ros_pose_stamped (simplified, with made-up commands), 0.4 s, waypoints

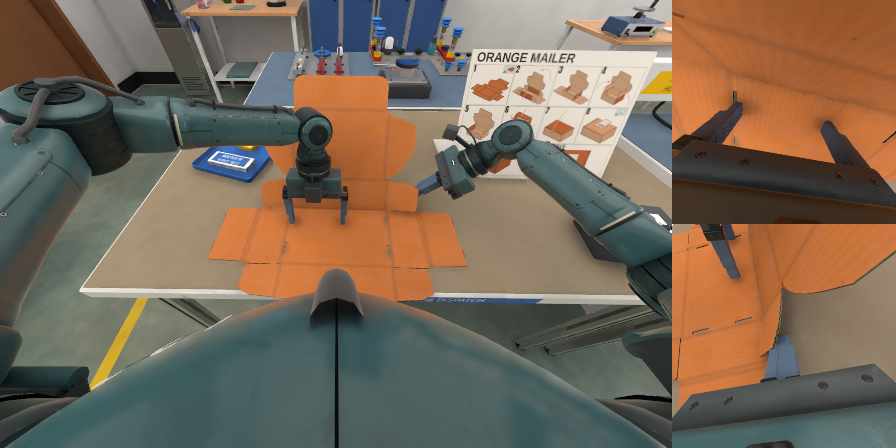R 516 -193 841, 8 68 -73, 100 -7 4, 0. L 454 45 816, -17 0 -99, -2 -100 0, 110. Base. Head 0 52. Camera 103 0 1241, 62 0 -79, 0 -100 0
right_pose: {position: {x: 0.5164, y: -0.1929, z: 0.8410}, orientation: {x: -0.677, y: -0.637, z: -0.282, w: 0.237}}
right_gripper: {position: 0.0000}
left_pose: {position: {x: 0.4541, y: 0.0453, z: 0.8162}, orientation: {x: -0.996, y: 0.011, z: 0.085, w: 0.000}}
left_gripper: {position: 0.1099}
base: {forward: 0.0000, left: 0.0000, turn_left: 0.000}
head: {pan: 0.002, tilt: 0.907}

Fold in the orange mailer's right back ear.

right_pose: {position: {x: 0.4726, y: -0.1730, z: 0.8376}, orientation: {x: -0.707, y: -0.639, z: -0.281, w: 0.114}}
left_pose: {position: {x: 0.4541, y: 0.0453, z: 0.8083}, orientation: {x: -0.996, y: 0.012, z: 0.086, w: -0.004}}
left_gripper: {position: 0.1100}
base: {forward: 0.0000, left: 0.0001, turn_left: 0.000}
